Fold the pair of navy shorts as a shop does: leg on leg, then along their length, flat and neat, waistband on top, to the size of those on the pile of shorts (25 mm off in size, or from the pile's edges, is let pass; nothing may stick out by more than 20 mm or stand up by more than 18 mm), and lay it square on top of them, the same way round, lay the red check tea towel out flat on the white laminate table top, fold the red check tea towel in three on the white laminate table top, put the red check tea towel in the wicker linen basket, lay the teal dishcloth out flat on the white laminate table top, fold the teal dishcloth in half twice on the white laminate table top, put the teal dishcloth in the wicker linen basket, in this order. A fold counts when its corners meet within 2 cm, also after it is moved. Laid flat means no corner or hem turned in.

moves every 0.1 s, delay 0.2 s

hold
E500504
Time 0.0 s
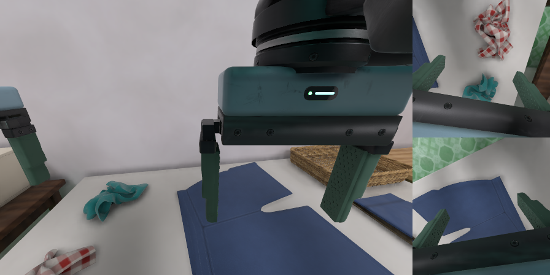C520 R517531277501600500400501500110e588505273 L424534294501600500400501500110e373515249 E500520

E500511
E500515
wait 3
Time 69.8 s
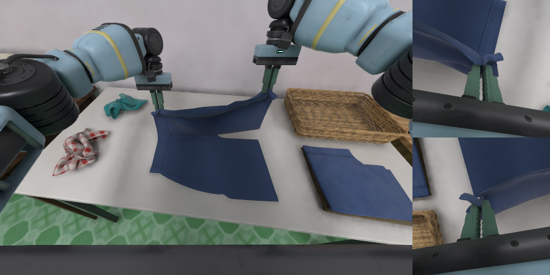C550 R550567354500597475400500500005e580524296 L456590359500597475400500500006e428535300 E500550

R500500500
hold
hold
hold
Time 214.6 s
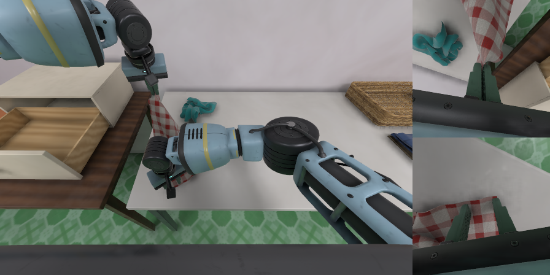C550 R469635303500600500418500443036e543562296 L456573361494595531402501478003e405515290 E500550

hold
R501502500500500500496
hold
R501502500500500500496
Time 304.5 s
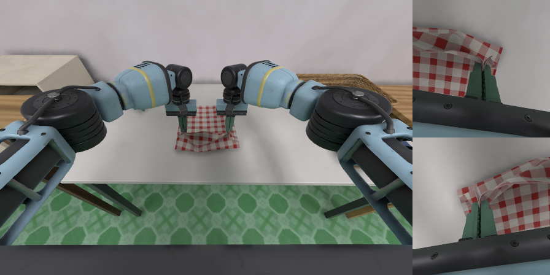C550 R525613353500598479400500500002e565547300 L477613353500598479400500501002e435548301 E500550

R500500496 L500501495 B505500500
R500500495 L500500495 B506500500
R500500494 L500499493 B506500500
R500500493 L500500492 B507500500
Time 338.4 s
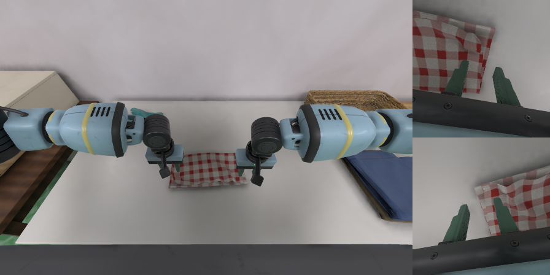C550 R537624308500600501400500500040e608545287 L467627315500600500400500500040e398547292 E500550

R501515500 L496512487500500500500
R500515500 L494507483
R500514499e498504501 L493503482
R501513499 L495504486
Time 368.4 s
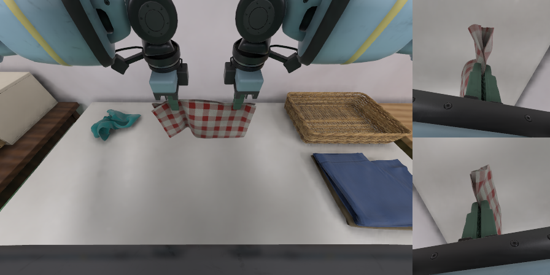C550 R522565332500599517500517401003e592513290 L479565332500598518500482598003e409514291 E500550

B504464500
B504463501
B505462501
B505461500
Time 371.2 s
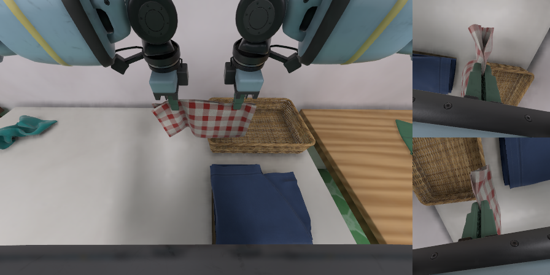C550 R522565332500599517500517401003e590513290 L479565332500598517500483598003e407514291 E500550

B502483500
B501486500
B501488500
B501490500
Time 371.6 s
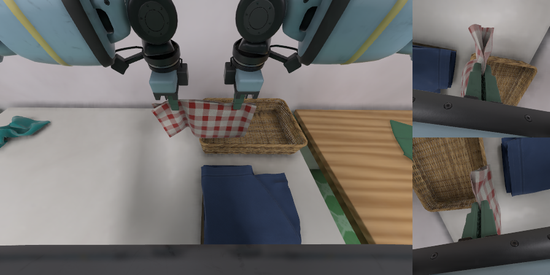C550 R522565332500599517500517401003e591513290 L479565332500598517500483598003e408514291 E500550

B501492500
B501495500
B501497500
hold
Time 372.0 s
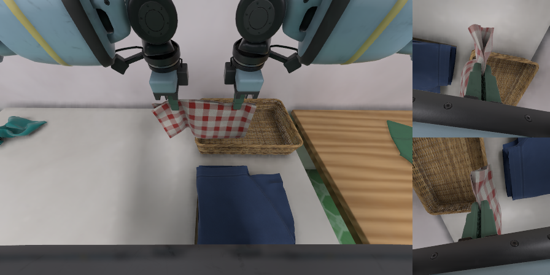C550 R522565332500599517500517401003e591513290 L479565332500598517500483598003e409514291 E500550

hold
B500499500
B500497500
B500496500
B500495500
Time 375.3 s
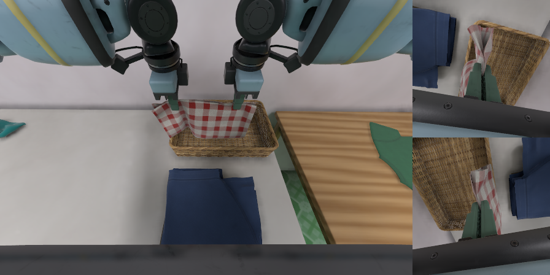C550 R522565332500599517500517401003e591513290 L479565332500598517500483598003e409514291 E500550

B500498500
hold
hold
hold
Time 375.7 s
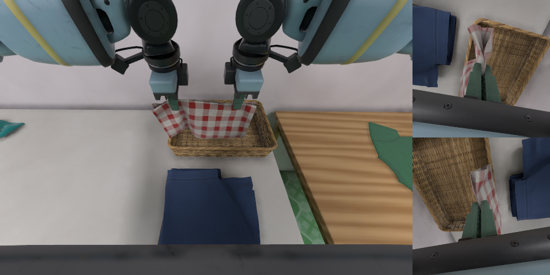C550 R522565332500599517500517401003e591513290 L479565332500598518500482598003e409514291 E500550

hold
hold
hold
hold
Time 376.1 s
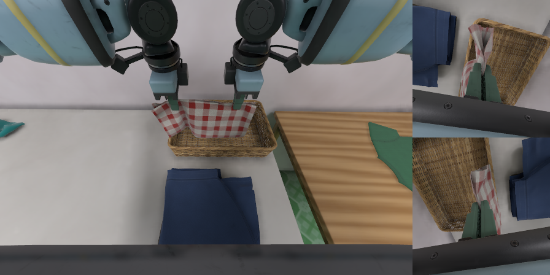C550 R522565332500599517500517401003e592513290 L479565332500598517500483598003e409514291 E500550

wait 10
R502501506501500500500 L502501506501500500500
R505502514503500500500 L505502514502500501500
R509504522504501500500 L508504522504501502500
R511504527505501500500 L511504528505501502500
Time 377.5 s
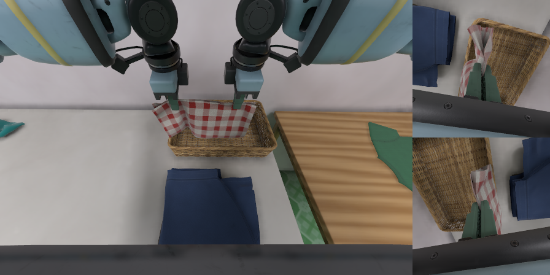C550 R522565332500598517500517402003e592513290 L479565332500598518500482598003e409514292 E500550

R512504530506500500500 L511504530506501502500
R511504530506500500500 L511504531506501502500
R511505530506501500500e499503501 L511504531506501502500e524502507
R511504530506501500500 L512504531506500503500e525502505
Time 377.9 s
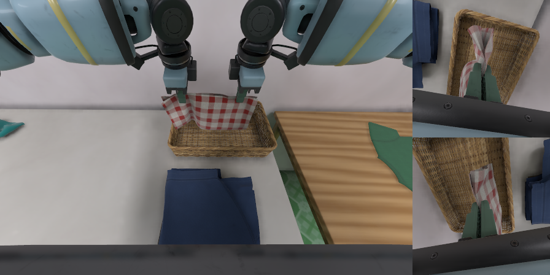C550 R527567344500597524500524403003e592516291 L483567344497597524501476597003e417515294 E500550

R511503530506500500500 L512504530506501503500e526503505
R511505530506500500500 L511505530506501502500
R510508530506500500500 L510507530506501501500
R509511529507500500500 L509510529507501501500
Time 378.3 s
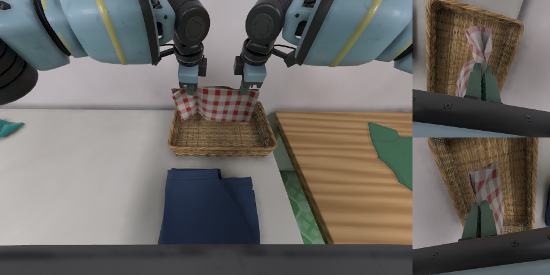C550 R532569357500595532499532405003e592518291 L488569357494594532503468595003e428517297 E500550

R508515527507500500500 L508515527507501501500
R507518526507500500500 L507518526507501500500
R506519525508501500500 L506519525508500500500
R506520525508501500500e495509504 L506519525508500500500
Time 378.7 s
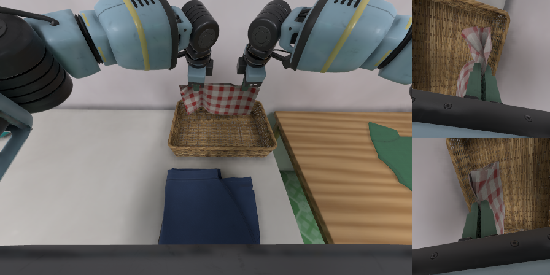C550 R536574369500591541499541409003e591523293 L492574370493591541505460591003e437522299 E500550

R505520525508500500500e494510504 L506520525507501500500
R505519525507500500500 L506519525507501500500
R506520524508500500500 L506520524508501500500
R506522522508500500500 L506522522508501500500
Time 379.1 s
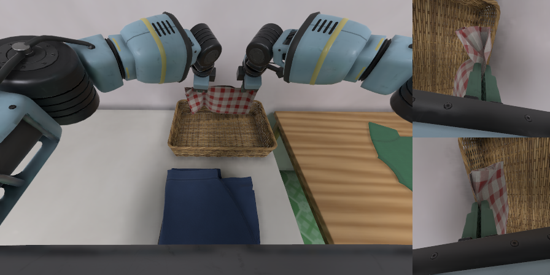C550 R538582380501586550499550414003e588528295 L495582381493586550506450587003e444529300 E500550

R504525515505500500500 L504524516506501500500
R502528508 L502528508
R500530500500500500500 L501530500500499500500e506514499
R500530494499500500500 L500530494498498499500e502511500
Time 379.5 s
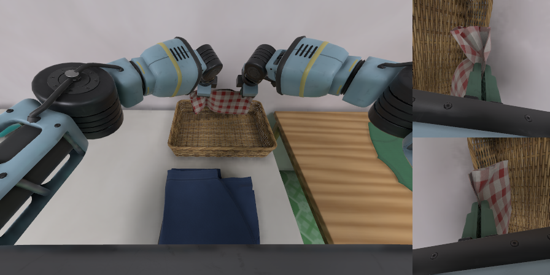C550 R541591389501581558499558419003e586535297 L497591389494581558506443582003e451538300 E500550

R501529486495500500500 L500528486495497499500
R500525480492500500500 L500526480492495500500
R500526477491500500500e504506499 L500526477491494500500
R500526477491500500500e504505498 L500526476491494499500
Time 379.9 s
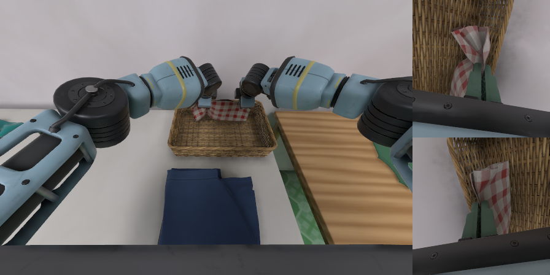C550 R541603388501582557499557418003e586541297 L497603388493582557505443582003e452543300 E500550

R500525477491500500500e504506498 L499525476491494498500
R500524476490500500500e504508498 L500525476491493497500
R501524475490500500500e503507499 L501524476491493495500
R500522476490500500500e502508499 L500522477491493493500
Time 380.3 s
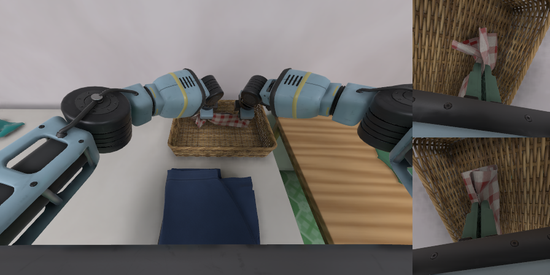C550 R541616377501590544499545410003e588544296 L497616377489589543496456590003e451547300 E500550

R500519481492500500500e501508499 L499519481493495494500
R500514486494500500500 L500514486495496496500
R500506493 L501507492497498498500
R500503497
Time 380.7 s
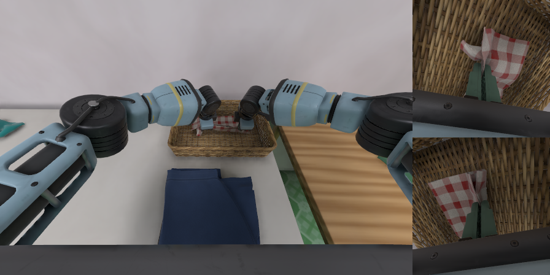C550 R541625368501594533498533406003e589548296 L497625369493594532485467593003e447551300 E500550

hold
hold
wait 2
R499496502 L499496502500501502500
R499492503501500500500 L498492503500502504500
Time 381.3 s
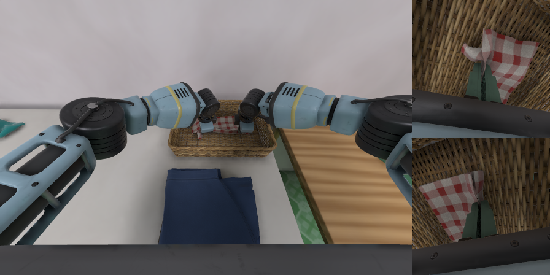C550 R541627365501596529498529404003e589549296 L497627366494596529482471594003e446552300 E500550

R498487505502500500500 L498487505501504506500
R498484506502500500500 L497485506502505508500
R496483507503500500500 L496483506502505509500
R494484506503500500500 L495484506502505508500
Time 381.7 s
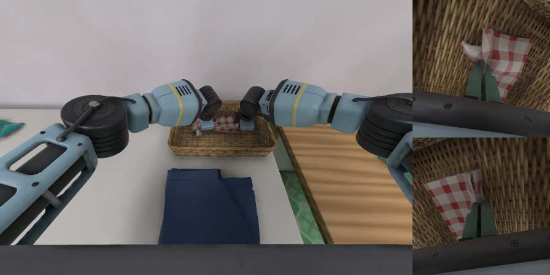C550 R540624366501595531498531405003e589547296 L497624367490595530487469594003e448551300 E500550

R490487505503500500500 L490487506502505506500
R487490505503500500500 L486491505502504503500
R487494504502500500500 L487494504502503501500
R490496502502500500500 L491497502501502501500
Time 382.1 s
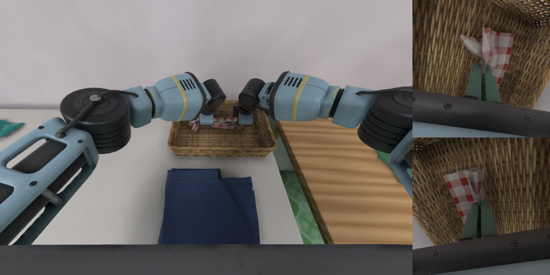C550 R538618369501594535499535406003e588545296 L494618370482592534498465594003e450547300 E500550

R495499501 L495499500
L499499500
hold
hold
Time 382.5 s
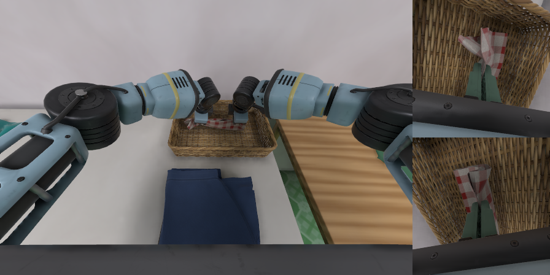C550 R534616370501593538499538407003e586544297 L490616371482591536501463593003e446545301 E500550

hold
hold
R500502498499500500500 L500503498500501500500
R500505495 L500505495499502500500
R500509492498500500500 L499509493498503501500
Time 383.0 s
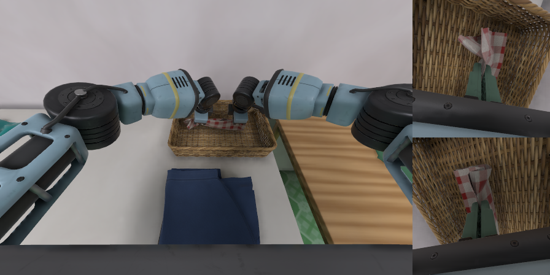C550 R533616370501593537499537407003e585544297 L490616371482591536501463593003e446545301 E500550

R501511491497500500500e501501500 L500511491497503501500e499501500
R503511491497500500500 L502512490497503501500
R504511492497500500500 L504511491497503501500
R507511493497500500500 L507511492497501501500
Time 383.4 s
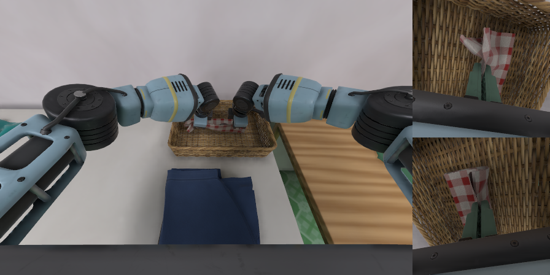C550 R534620367501594534499534406003e586545297 L490620367482592534505466594003e444546301 E500550

R509510494497500500500 L510510494497500500500
R510510494497500500500 L511509495497500500500
R511510495497500500500 L511509495497500500500
R511509496497500500500 L511509496498499500500
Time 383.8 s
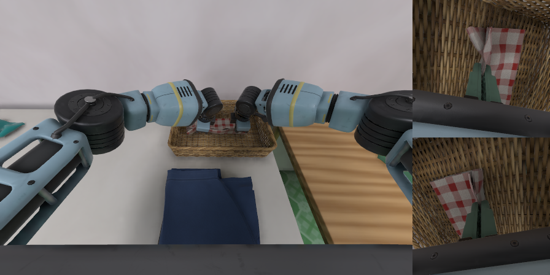C550 R537624364501595530499530405003e588547296 L493624364482594530507470595003e447549300 E500550

R511509496497500500500 L512509496498499499500
R512509496 L512509496498500499500
R512509497498500500500 L511509497498500499500
R509507498498500500500 L509507498498500499500
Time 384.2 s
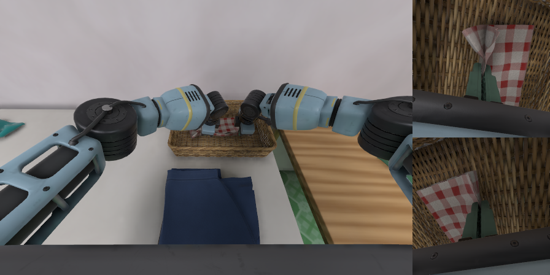C550 R542629362500596526499526404003e591549295 L498629362482595527506474596003e453552299 E500550

R506505499 L507506498
R503503499499500500500
L501501500
hold
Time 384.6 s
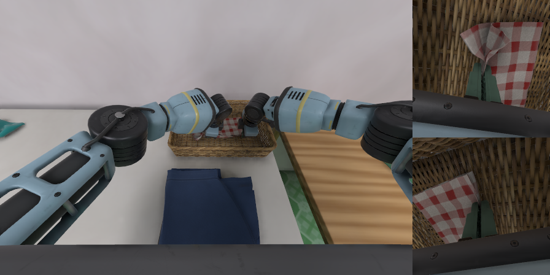C550 R545631361500597525499525403003e593550294 L501631361483595525506476597003e457555297 E500550

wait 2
L500501500500498498500
L500501500500496497500
L500500500500494496500
L500501500500492495500
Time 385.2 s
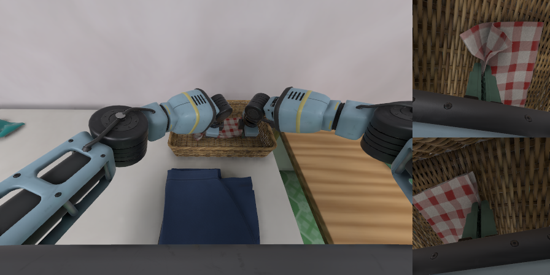C550 R545631361500597524499524403003e593551294 L502631362484596525505476597003e457555297 E500550

L500501500501491494500
L500501500501492494500
L499500500500492494500
L500500500500492494500
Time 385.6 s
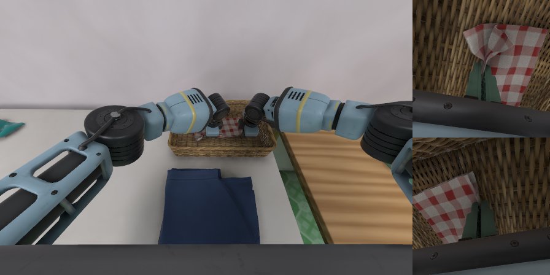C550 R545631361500597524499524403003e593551294 L502631361488596524492475597003e455556298 E500550

L500501500501493495500
L500501500500495497500e496497501
L500500500500497498500
hold
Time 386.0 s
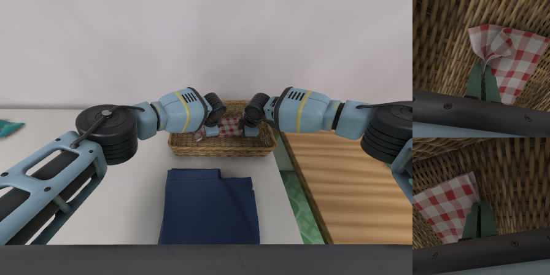C550 R545631361500597524499524403003e593551294 L502631361493597524479475595003e451556299 E500550

L500500501500500500500
L500501500
hold
hold
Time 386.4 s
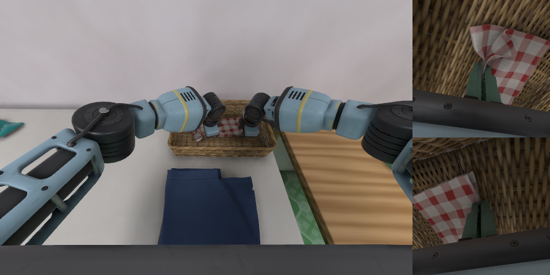C550 R545631361500597524499524403003e593550294 L502631361494597524476476594003e451554299 E500550

R500500498497500500535 L500500498497502499535
R500500495494500500500e495497502 L500500495494504499500
R500500494492500500500 L499500494492505499500
R500499494492500500500 L500500493492506498500
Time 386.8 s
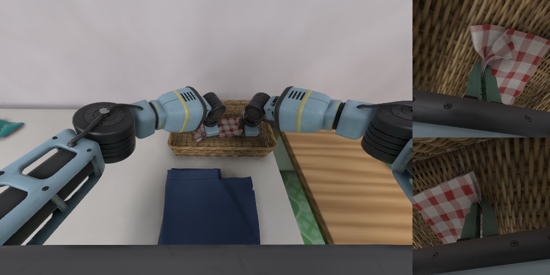C550 R545631361500597524499524403005e593550294 L502631361494597523477476594004e451555299 E500550

R500500493492500500500 L500500494492506498500
R500499494493500500500 L500500494493505499500
R500500496495500500500 L501500496496503499500
hold
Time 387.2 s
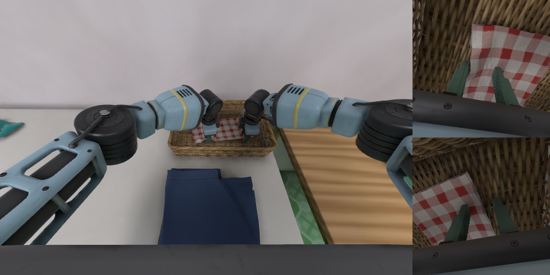C550 R545631358500599511499511401038e590550295 L502631358499599511485489598038e452556299 E500550

hold
hold
R500494499 L500494499499501501500
R500487498 L500487498
R501478498499500500500 L499478497499502500500
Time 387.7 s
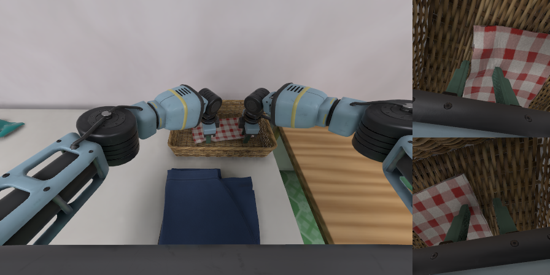C550 R545631357500600507499507400038e589551295 L502631357500600507488493599038e452556298 E500550

R502473497 L497474496499503500500
R503471498 L494471498500504500500
R506472499501500500500e510483497 L492472499500504500500
R508472499e510482496 L490472500501504500500e482480503
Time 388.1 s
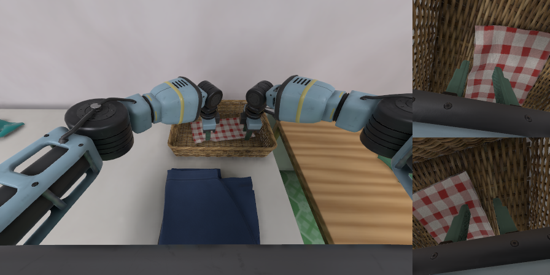C550 R546623356500600506499506400038e592547295 L501623356499600506491494599038e449552300 E500550

R508472499501500500500e510484496 L490472499501504500500
R507473499501500500500e509484495 L490473499501503500500
R508473499501500500500 L490474499501503500500
R506478500 L492478499501503500500
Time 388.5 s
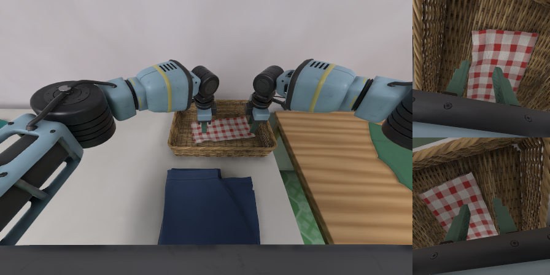C550 R548610355500600507499507400038e596539293 L497610356500600507497493600038e441543301 E500550

R504485500 L494485499500502500500
R502492500 L497492500
hold
hold
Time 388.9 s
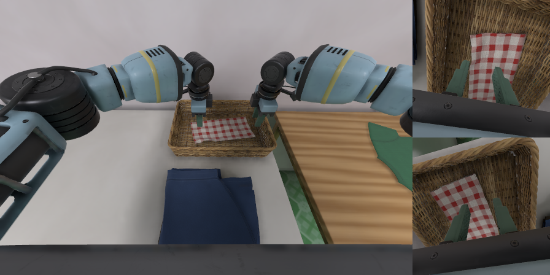C550 R551601355500600508499508400038e599535292 L494601356500600509501491600038e436538301 E500550

hold
R497499500501503501503 L497500500500497499503
R493499500501506501500 L494499500501493499500
R489498499501509502500 L490498499501488498500
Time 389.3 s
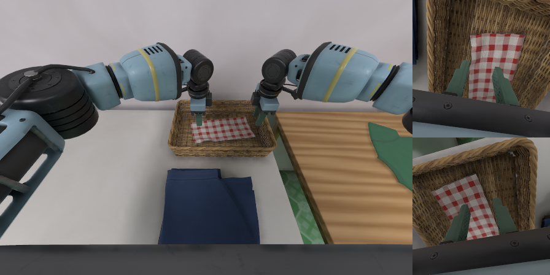C550 R551600355500600508498508400038e599535292 L494600356500600509501491600038e436538301 E500550

R485497499501511503500 L488497499502484497500
R485497499501512503500 L487497499502483497500
R485498499500512503500 L487497499501483497500
R485498499500512504500 L487497499501483497500e483495497
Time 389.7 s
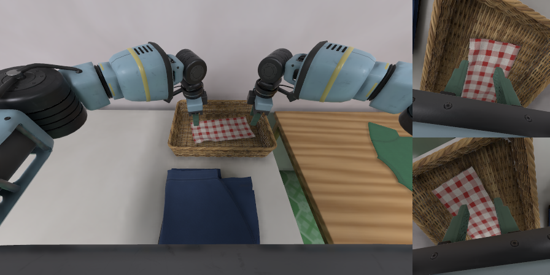C550 R546599355498599510484510402041e598534292 L489600355502599511481490598041e430538301 E500550

R485497499501512504500 L487498499502483497500e483495497
R485496498501512503500 L487498499502483497500e484497497
R485496499501512503500 L486497500501483497500e484497496
R485498499501512503500 L486497500501483497500
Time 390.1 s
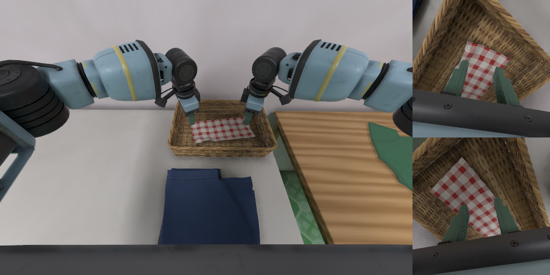C550 R540598354495599512466509407041e596534293 L484598355503599514456489589041e423536300 E500550

R485498499501512503500e494497502 L487498499501483497500
R485497499501512503500e493494502 L487497499502483497500
R485497499501512503500 L487497499502483497500
R485497499501512503500 L487497499502483497500
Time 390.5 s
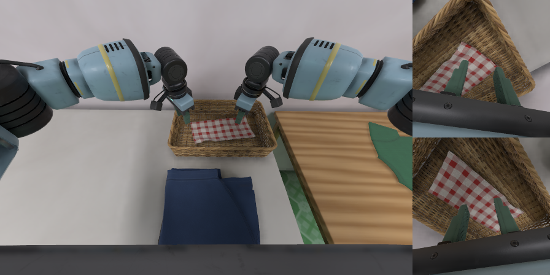C550 R534597354493599514451509413041e593533294 L478597355504599516437490577041e417535298 E500550

R485497499501512503500 L486497499501483497500
R485497499501512503500 L486497499501483497500
R485497499501512504500 L486497499502483497500
R485497499500512504500 L487497499502483497500e488496495
